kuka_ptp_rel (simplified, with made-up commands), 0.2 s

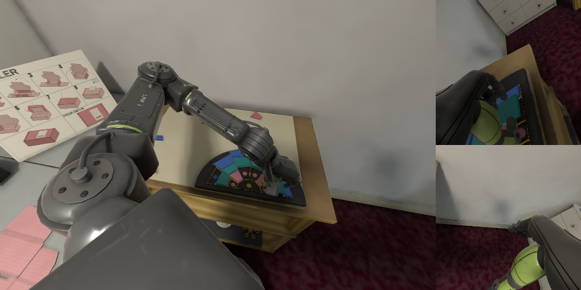R joints 76 42 -47 107 -123 103 -133, 520 -206 257, 0 0 -100, 100 0 0, 96, tips 15 -12 123, 21 106 124, 4 106 125, -13 107 122, -28 104 102. L joints 87 50 -106 130 48 -51 53, 388 93 49, -1 0 -100, -75 66 1, 19, tips 16 -23 107, 17 -69 108, 7 -46 63, -10 -43 56, -22 -42 51. Torso joints 312. Base. Head 44 49. Camera 78 55 538, 47 46 -75, 70 -72 0

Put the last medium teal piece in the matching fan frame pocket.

L: PTP_REL {A1 -1.30, A2 1.19, A3 0.10, A4 -0.23, A5 -0.74, A6 2.12, A7 0.18}
L: GRIP(4.1)
